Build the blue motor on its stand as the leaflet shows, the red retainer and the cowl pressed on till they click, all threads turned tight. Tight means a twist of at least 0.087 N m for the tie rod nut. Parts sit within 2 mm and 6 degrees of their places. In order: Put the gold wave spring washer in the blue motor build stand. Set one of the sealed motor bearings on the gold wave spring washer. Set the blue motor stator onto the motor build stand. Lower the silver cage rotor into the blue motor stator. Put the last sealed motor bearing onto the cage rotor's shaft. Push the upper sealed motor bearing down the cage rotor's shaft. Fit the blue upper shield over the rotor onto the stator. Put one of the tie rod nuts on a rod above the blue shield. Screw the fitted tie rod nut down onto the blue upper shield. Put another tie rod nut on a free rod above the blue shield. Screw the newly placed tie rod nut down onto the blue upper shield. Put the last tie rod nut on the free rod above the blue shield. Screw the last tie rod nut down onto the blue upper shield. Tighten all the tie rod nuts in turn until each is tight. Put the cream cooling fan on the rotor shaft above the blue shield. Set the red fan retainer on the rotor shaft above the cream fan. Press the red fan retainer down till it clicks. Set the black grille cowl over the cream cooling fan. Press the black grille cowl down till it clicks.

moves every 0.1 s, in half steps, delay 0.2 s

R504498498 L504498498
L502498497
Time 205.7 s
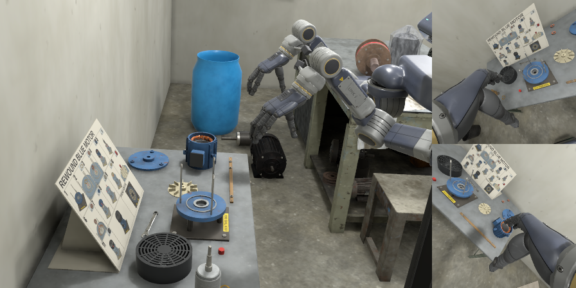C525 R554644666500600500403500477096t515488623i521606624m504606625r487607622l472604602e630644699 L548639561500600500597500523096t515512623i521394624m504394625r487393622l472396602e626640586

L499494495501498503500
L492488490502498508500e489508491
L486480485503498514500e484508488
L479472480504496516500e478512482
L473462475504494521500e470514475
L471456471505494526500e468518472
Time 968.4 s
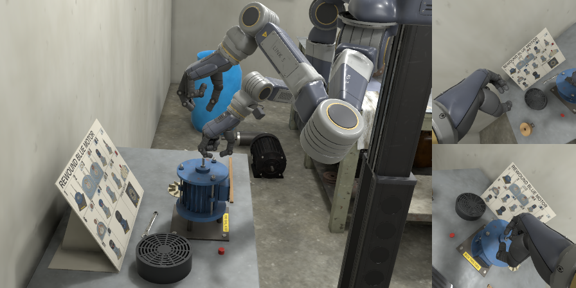C525 R510664574500600500404500474009t517529606i518564608m507543574r490540566l479539560e587640634 L498605523498600499599502488026t515473624i524433625m507433625r490460566l479461559e560589459

R491548567500500500500
R491550539500496500500
R495540516500496500500
R499526506
R503512502
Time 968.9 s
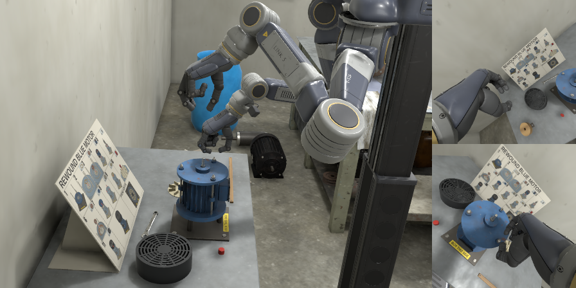C525 R509672594500600500402500478010t517529606i518564608m507543574r490540566l479539560e605638626 L498605523497600499599502488026t515473624i524433625m507433625r490460566l479461559e559589459

hold
hold
R502500501
hold
Rt500501500i500499500
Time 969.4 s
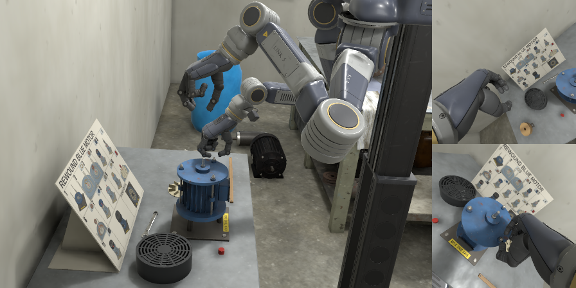C525 R509674594500600500402500478010t517529606i518564608m507543574r490540566l479539560e607638625 L498605523497600499599502488026t515473624i524433625m507433625r490460566l479461559e559589459

R502504501
R502508501501502503500
R502510501501504503500
R502508501500504500500
R502506501
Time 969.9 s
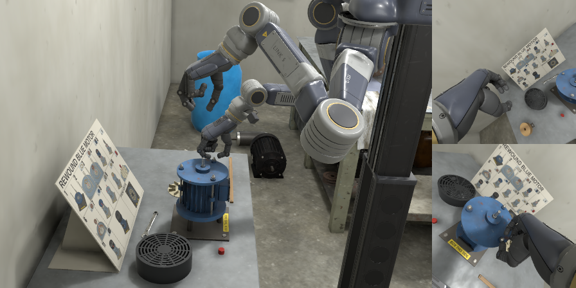C525 R509676594499600500402499479008t517530606i518563608m507543574r490540566l479539560e607638625 L498605523497600499599502488026t515473624i524433625m507433625r490460566l479461559e559589459

hold
hold
hold
R499482518500504500500 L504514516505506503500t500497500i500505500m500505500
R496464535500506500500 L506530534513514505500
R495454555500508500500 L501542552521524508500i500505500m500505500
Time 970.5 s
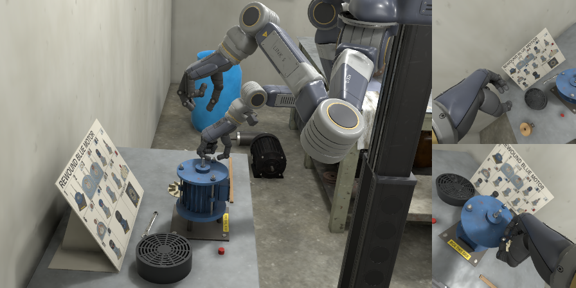C525 R509677594500600500402500480008t517530606i518563608m507543574r490540566l479539560e607638625 L498605523497600499599502488026t515473624i524433625m507433625r490460566l479461559e559589459

R496450572500510500500 L496552565526532511500t500497501i500506500m500505500
R502450583500514500500 L493558570529536510500t499497501i500505500m500505500e549576531
R508450588500516500500 L493562570530538509500t499496500i500506500m500505500e545566534
R510450588500520500500 L497568568528534507500t500494500m500504500e541562536
R510450585500522500500 L501572564527530505500t500497500i500501500m500501500e537556539
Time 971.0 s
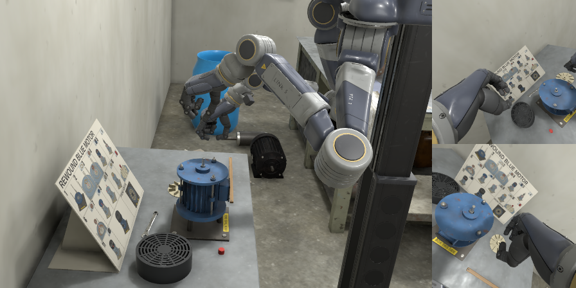C525 R507665609500600500401500490008t517530606i518563608m507543574r490540566l479539560e607638623 L497617538493598520593514466014t515469625i524441626m507440626r490460566l479461559e569607464

R508452584500516500500 L507574562526524504500t501493498i499503498m500503498e538550541
R507456581500508500500 L512576561524518503500t500497500i500500499m500501500
R505464566 L520576561524510503500
R505472547 L525574559524502503500i500499501
R505484524 L529574557524494503500
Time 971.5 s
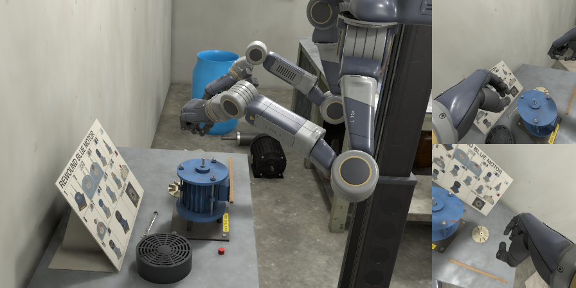C525 R509653630499600500400499504008t517530606i518563608m507543574r490540566l479539560e602639623 L497635555497590543581528449003t515463624i523445625m507444625r490460566l479461559e580621475

R503494507 L530572555524486503500e548516522
L529562545526478504500e528492489
L524552530525474505500e507480472
L513542513515482502500e500488484
L506532501504492500500e505502503
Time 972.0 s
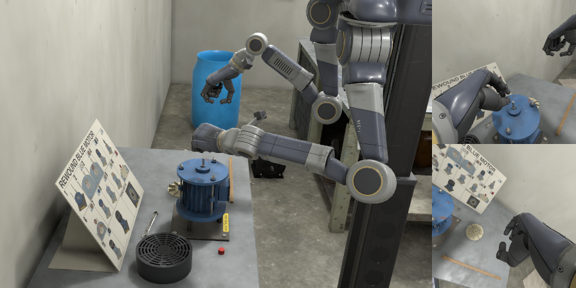C525 R510648639499600500400499505008t517530606i518563608m507543574r490540566l479539560e598640625 L504656573490576565583542464003t515462625i523445625m507444626r490460566l479461559e592628483

L502520501502496501500e508506510
L502512501e505504508
Le501502503
hold
hold
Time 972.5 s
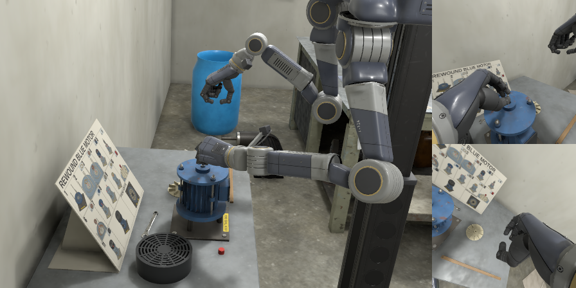C525 R510648639499600500400499505008t517530606i518563608m507543574r490540566l479539560e598640625 L505664575482570569586546475002t515462625i523445625m507444626r490460566l479461559e594627483

hold
hold
hold
L503500499
hold
hold
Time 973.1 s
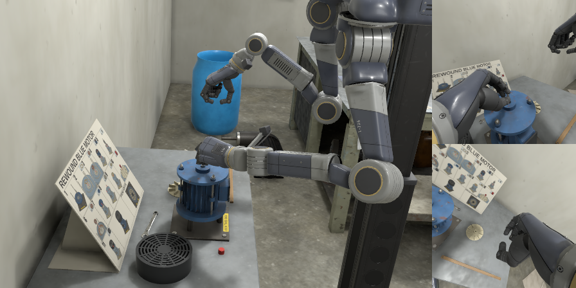C525 R510648639499600500400499505008t517530606i518563608m507543574r490540566l479539560e598640625 L505664575482571569585546475002t515462625i523445625m507444626r490460566l479461559e594627482

hold
L500506500
L500514500
L502516501e509508517
L503516502e504506509
